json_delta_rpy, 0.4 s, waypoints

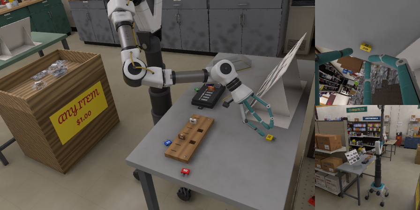R 733 -281 926, 70 -11 -71, 24 97 8, 29, tips 0 -45 199, 7 4 200, -8 5 200. Base. Camera 884 -1143 1636, -52 65 -55, 83 54 -15

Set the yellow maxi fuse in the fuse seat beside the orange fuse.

{"arm": {"position": {"x": 13.9, "y": 2.9, "z": -5.7}, "rotation": {"roll": -1.3, "pitch": 0.0, "yaw": -0.1}, "index": {"index_x": 0.7, "index_y": -0.3, "index_z": 0.0}, "middle": {"middle_x": 0.3, "middle_y": -0.1, "middle_z": -0.1}}, "base": {"forward": 0.0, "left": -0.2, "turn_left": 0.0}}
